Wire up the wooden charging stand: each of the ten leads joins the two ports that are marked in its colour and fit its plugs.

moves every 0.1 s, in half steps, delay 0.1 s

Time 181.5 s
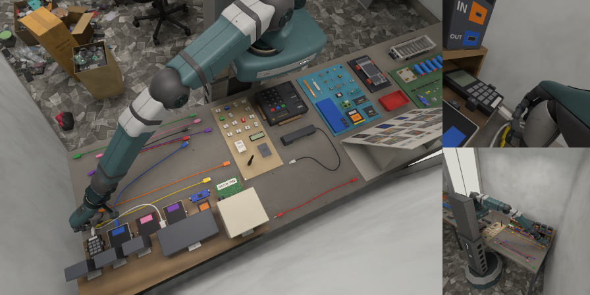C568 R394715261497596473411486458000t517537606i519552608m506543572e475618336

R505500486t502506497i501494496m500500498
R506500485500498500500
R510500483t502507497i501493496
R511500482
R509500486500498500500t502508496i502492495m500501499
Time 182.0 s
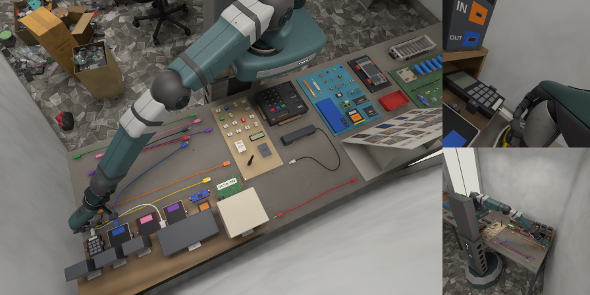C568 R395715259498596472411486457000t517537606i519553608m507543570e475620336

hold
R508502487t501509495i501490494m500500498
hold
R514502482
R508504487t504511495i502490494m500500499
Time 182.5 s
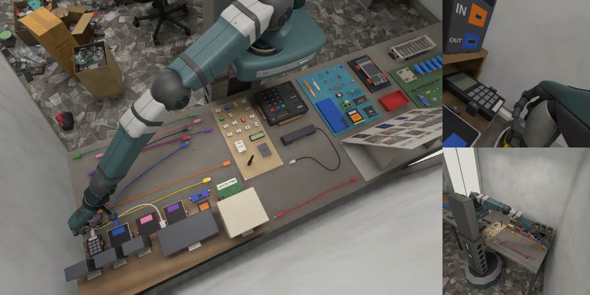C568 R395715259498596472410486458000t515538605i519552608m507543568e475620336

R508504487
R507504490t504511495i503489494
R505502494t503507497i501494496m500500501
R504500499501500502500t503500500i500502499m500500502
R503500500t502495502i499508500
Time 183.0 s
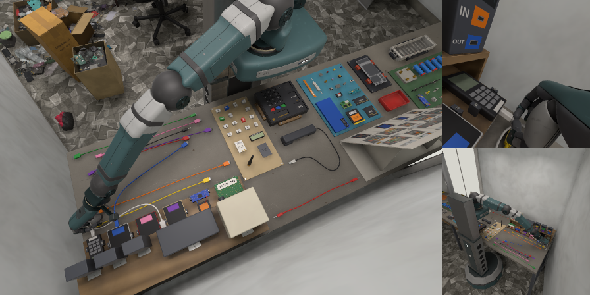C568 R395715259498596472411486458000t515538605i519553608m507544568e475619336

Rt502493502i499509500m500500502
Ri499508501m500500502
R497494500t500497500i499507501m500500502
R497474512503500500500m500500502
R499450528503500500500i500499500m500500503
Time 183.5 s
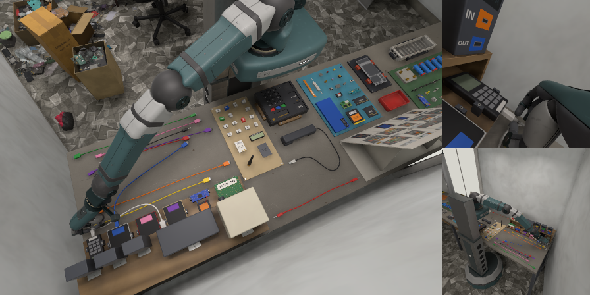C568 R396714259498596473411486457006t518532607i518563608m507544571e474614336

R513438545510496503500
R533438555515490504500
R549442558518484504500
R558444561521482504500
R560446563522480503500
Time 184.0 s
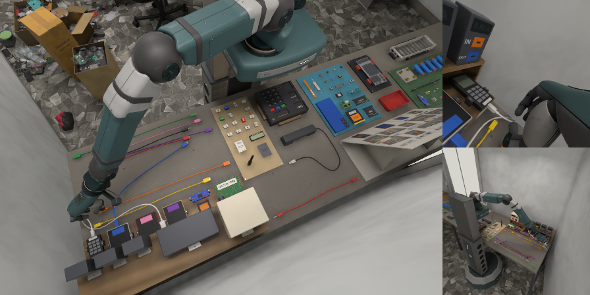C568 R403699273495598483415487449006t517532607i518562608m507543574e474582338

R560448560522480503500
R560448560521480504500
R558448561521480504500
R557446562522480503500
R557448562521480502500
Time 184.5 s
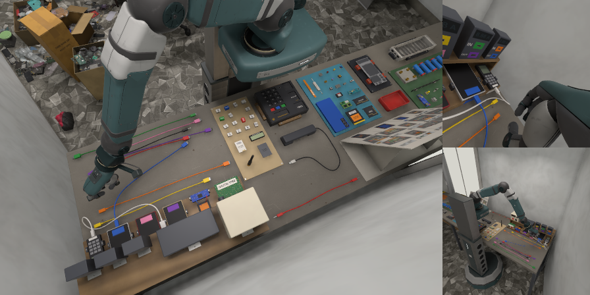C568 R418684291492600500427494432006t517532607i518562608m507543574e481558345

R556450561520480503500
R552452556518480501500
R544458549516482501500
R536468541513486500500
R521482524509492498500
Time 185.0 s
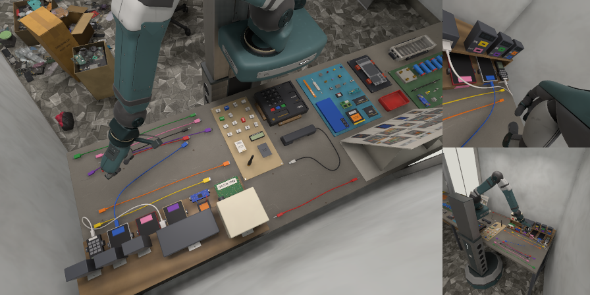C568 R432671306488598514439504421006t517532607i518562608m507543574e490542353

hold
hold
R499502498500500500500
R500500500
hold
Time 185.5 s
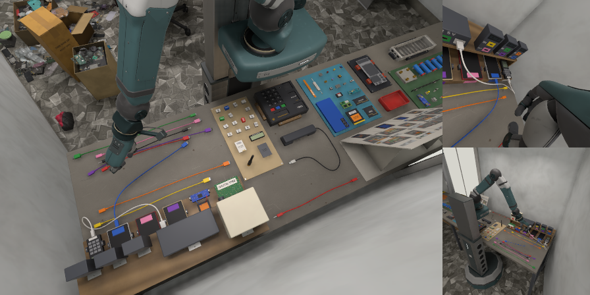C568 R433670308488598517441506419006t517532607i518562608m507543574e491541353

R502502503t500495501i500505500
R522514519500498503500
R545526536t500496500
R560536550499496506500
R568542557499496506500
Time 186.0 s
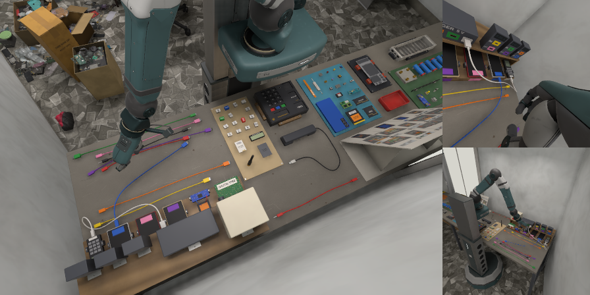C568 R440674314486598516442505419013t517527607i518567608m507543574e491541354

R573546560499496506500
R576546561499496506500
R573544560500496507500
R570542557502496506500
R559538548501496504500
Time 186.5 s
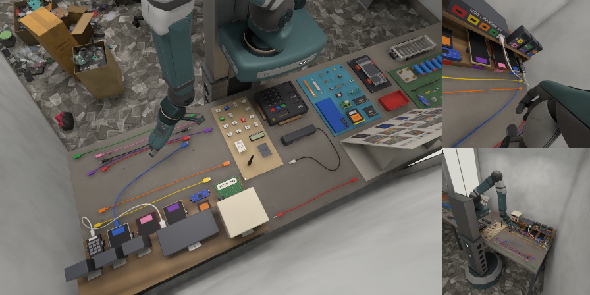C568 R459686330479597515445501416013t518527607i518567608m507543574e486547350

R546530538
R527516522501498502500
hold
R501502502500500500500
hold
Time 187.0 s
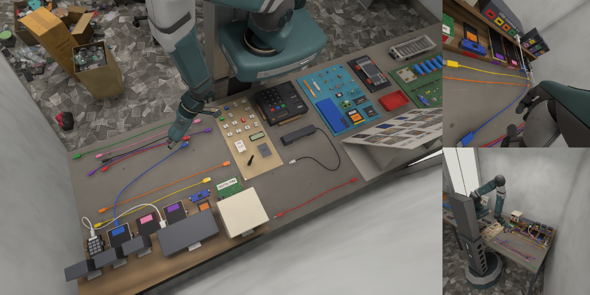C568 R468691337476596515447500415013t518527607i518567608m507543574e483552348

hold
R502520513504498499500t499494500i499505500
R504544529512494499500t498491500i498509500
R504562539516492498500t499492500
R505570546518492497500
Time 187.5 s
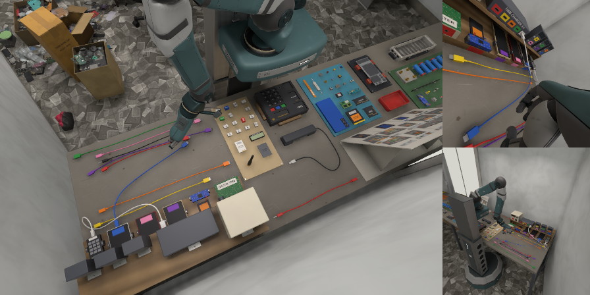C568 R468697341476595520449505414022t516521607i517573608m507543574e478560347

R508570547518492497500
R506568545515494496500
R505562534512494496500
R503554520509496498500
R500540510
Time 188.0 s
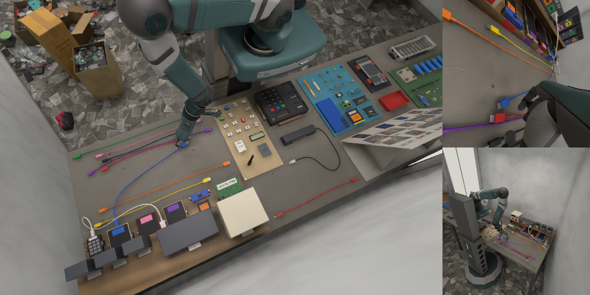C568 R470715352477592531455519413026t517519607i516576608m507543574e468578348

R501528504
R504514499500498500500
R508504494500496500500
R517502492502494499500
R524502489502492499500
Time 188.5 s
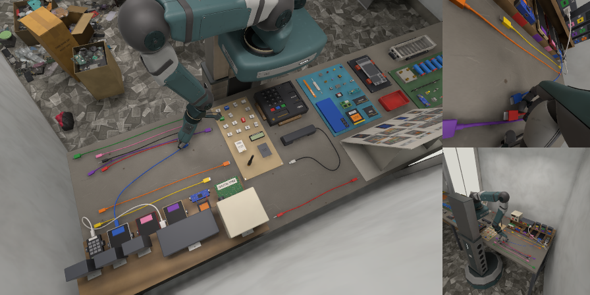C568 R471720352476592531456519412026t517519607i516575608m507543574e468582346

R527502480502488499500
R526502471502484499500
R522502466502484499500
R518502464502484499500
R515502466502486499500
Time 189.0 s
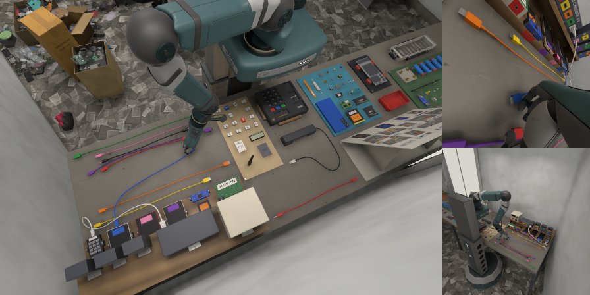C568 R477720345473592528467519408026t517519607i516575608m507543574e474582338

R510498470500488500500i500501500
R506478478498490504500
R504454482496490508500
R504450479492486513500
R507462472490482520500
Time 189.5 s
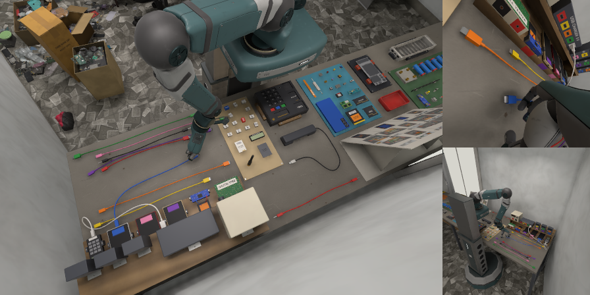C568 R479714338466591523476516404026t517519607i516576608m507543574e480576334

R507472470487480522500
R507476470487482522500
R505480474487484520500
R506486481490488517500
R504494489
